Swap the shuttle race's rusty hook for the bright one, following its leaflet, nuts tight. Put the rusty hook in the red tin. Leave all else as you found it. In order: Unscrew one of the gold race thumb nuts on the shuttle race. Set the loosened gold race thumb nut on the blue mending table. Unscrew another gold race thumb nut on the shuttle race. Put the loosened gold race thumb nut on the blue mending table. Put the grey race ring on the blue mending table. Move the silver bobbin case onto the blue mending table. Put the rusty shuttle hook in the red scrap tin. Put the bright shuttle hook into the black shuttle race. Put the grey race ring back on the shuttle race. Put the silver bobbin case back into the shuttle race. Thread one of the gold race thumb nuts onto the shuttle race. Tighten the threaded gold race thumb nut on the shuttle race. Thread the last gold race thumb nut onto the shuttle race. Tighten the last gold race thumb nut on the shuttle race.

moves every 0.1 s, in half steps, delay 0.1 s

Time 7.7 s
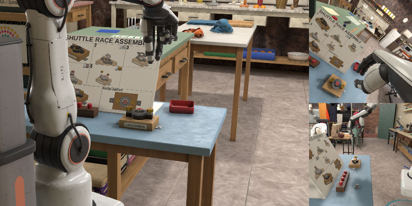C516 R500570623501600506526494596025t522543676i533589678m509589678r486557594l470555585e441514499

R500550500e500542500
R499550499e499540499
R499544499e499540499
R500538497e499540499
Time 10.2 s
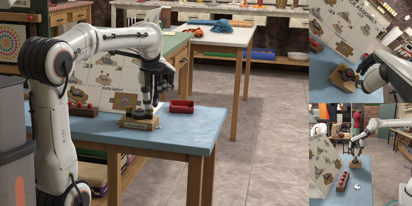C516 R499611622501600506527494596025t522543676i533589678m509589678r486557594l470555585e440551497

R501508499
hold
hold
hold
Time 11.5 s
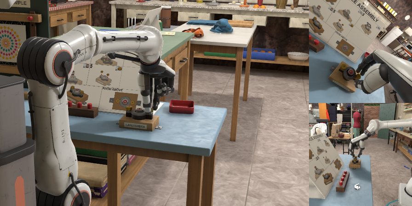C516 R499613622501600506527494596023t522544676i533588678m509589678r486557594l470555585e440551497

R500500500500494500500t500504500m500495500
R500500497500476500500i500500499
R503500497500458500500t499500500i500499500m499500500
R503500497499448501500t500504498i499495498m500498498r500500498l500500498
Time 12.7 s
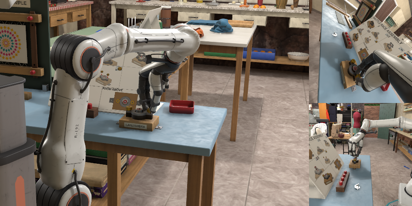C516 R499613622497600506448494585010t522551676i534582678m509582677r486557586l470557577e454552516

Rr499501496l500501497
Rt500509497i499495498m500496498r500501498
Rt500503499i500498499m500499499r500500501l500500501
R499500499500506500500t500499500i500501500m500501500
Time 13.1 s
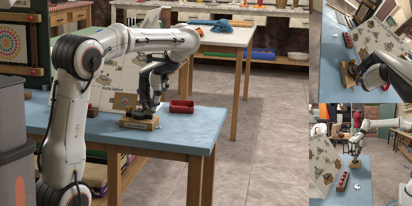C516 R499613622497600505448494585010t522551676i534582678m509582677r486558582l469558574e455552516

R499496499500532500500t500499500i500502500m500501500
R497490497501556499500t500498500i500502500m500502500
R497490497501564499500t500498500i500503500m500502500
R497494497501562499500t501498500m500503500
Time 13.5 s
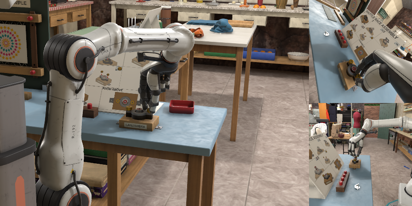C516 R499613622497600505469494595014t522549676i534584678m509584677r486558584l469558576e450551510

R497500497502560496500t500498500i500503500r500499503l500499502
R499502499502554496500t500498500r500499506
R496502501503550497500i499502500l500499502
R487500509503532497500m500501501r499501505l500500502
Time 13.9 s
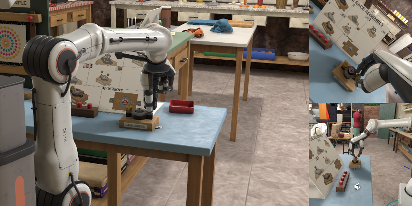C516 R499613622500600505513495599019t522546676i534587678m509587677r486557587l469557577e442551500

R479498516r500500503l501500502
R502498514r500500503l501500502
R531498504r500500503l501500502
R543498491l500500502
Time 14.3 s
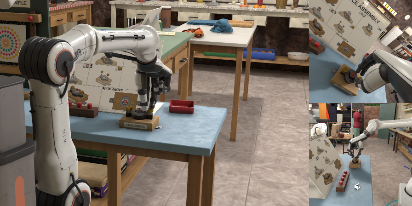C516 R497613625501600506527494596021t522545676i533588678m509588678r486557592l469557580e441551498

R542500481t496503500l500500502
R527502476t496505499l500500502
R503500473l500500502
R480498481t500501500
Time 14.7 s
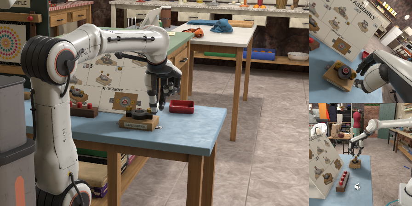C516 R504613622501600506527494596022t521545677i533588678m509588678r486557594l469557582e441551499

R464498493t501499500l501499501
R454500506i500496499l501499501
R455500516i500492499
R475500523i500493499
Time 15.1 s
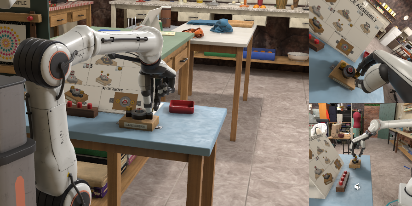C516 R498613620502600507527493596024t521545676i534592679m509589678r486557594l470556584e439552495

R495504524i500499500
R519502515i500501500m500497499
R537498504m500499499
R543498491t499501500
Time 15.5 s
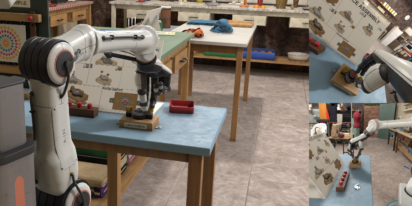C516 R497613625502600506527494596022t522544676i534587678m509588678r486557594l470556584e441551498

R542500481m500501500
R524500476t497506499
R501500475t499502500
R478498482
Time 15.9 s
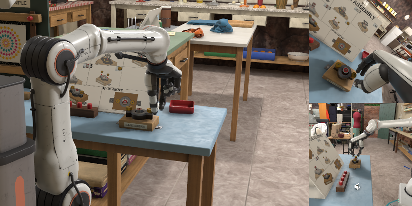C516 R504613621501600506527494596022t521545676i534588678m509588677r486557594l470556584e441551499

R464498493t501499500
R454500506
R457500515i499492498
R475500523i499494498
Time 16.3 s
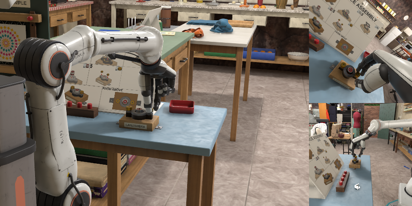C516 R498613620502600507527493596024t521545676i534592679m509589678r486557594l470556584e439552495

R493502525i500499500m500496500
R519502515
R537498504i500501501m500499500
R543498491i500501500
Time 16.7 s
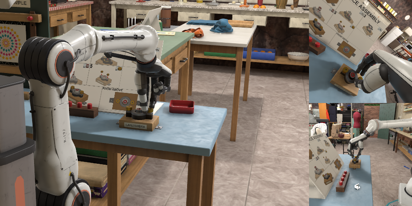C516 R497613625502600506527494596022t522545676i534587678m509588678r486557594l470556584e441551498

R541498479t496505499
R524498476
R501500475t499502500
R478500482
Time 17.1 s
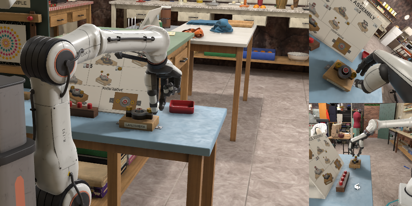C516 R504613621501600506527494596021t521545676i534588678m509587678r486557594l470556584e441551499

R464498493
R454500506t501499500i500495499
R458500517i499492498
R475500523i499493499
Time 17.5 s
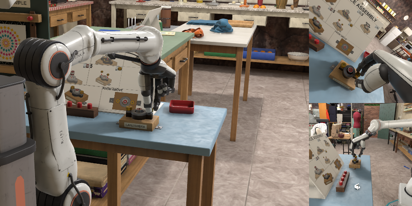C516 R498613620502600507527493596023t521545677i534592679m509588678r486557594l470556584e439552495

R493502522i500499500
R519502515i500501500
R537500504i500502500
R543498491t499501500
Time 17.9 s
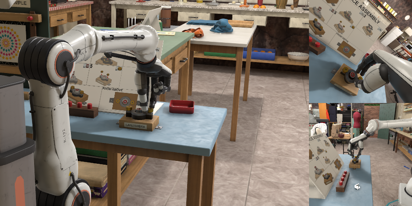C516 R497613625502600506527494596022t522544677i534586678m509588678r486557594l470556584e441551498

R542498481t497505499
R524498476t497506499
R501500475t499502500
R478498482
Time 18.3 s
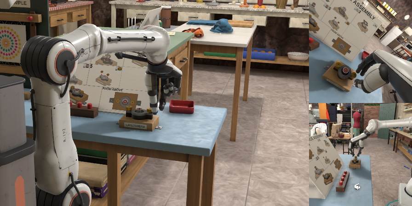C516 R504613621501600506527494596021t521545677i533588678m509588678r486557594l470556584e441551499

R464498493t501499500
R453500505
R455502516i500492499
R475500523i500493499
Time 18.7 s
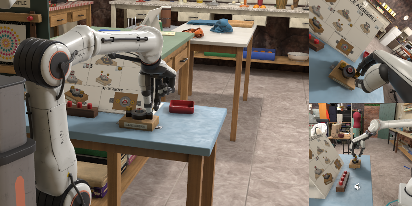C516 R498613620502600507527493596024t521545677i534592679m509589678r486557594l470556584e439552495

R492502524i500499500
R519502515m500497499
R537500504i500502500
R543498491m500501500
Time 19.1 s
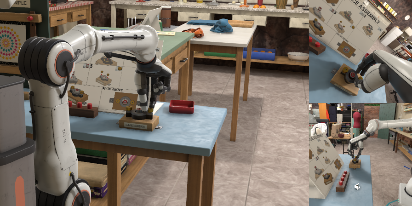C516 R497613625502600506527494596022t522545677i534587678m509588678r486557594l470556584e441551498

R539498481t496504499m500501500
R524498476t497506499
R503500473t499502500
R480498481
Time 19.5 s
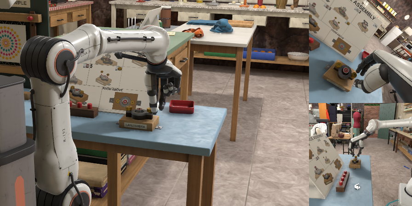C516 R504613621501600506527494596022t521545677i534588678m509588678r486557594l470556584e441551499

R464498493
R454500506i500495499
R458502517i499491498
R485502513i499493499m500499500
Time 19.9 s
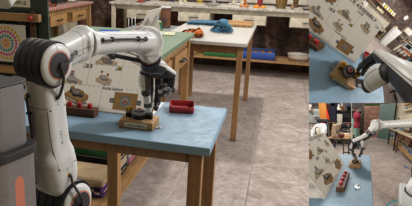C516 R498613620502600507527493596024t521545677i534592679m509589678r486557594l470556584e439552495

R511502506i500499500m500496499
R520500501m500496499
Ri500502500
hold
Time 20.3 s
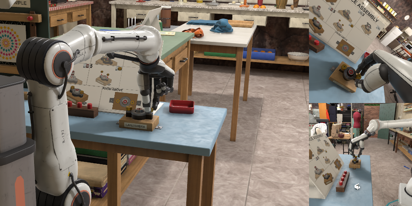C516 R498613622502600506527494596021t521545677i534587678m509588678r486557594l470556584e440551497

Rt501500500m500501500
R497500500
R485498498
R473498497
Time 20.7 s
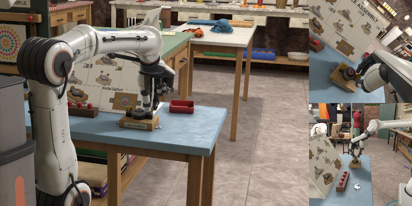C516 R498613622501600506527494596021t521546677i534588678m509588678r486557594l470556584e440551497

R481498506m500499500
R498500518
R520500516m500497499
R537498504m500499500
